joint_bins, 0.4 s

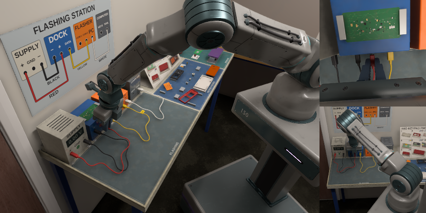R joints 6 64 -34 88 49 32 -8, 591 -303 46, 12 -15 -98, -81 -59 0, 9. Torso joints 508. Base. Camera 721 319 666, -38 -67 -64, -89 45 5

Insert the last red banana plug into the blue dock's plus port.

132 132 128 119 127 133 130 1 128 128 128 128
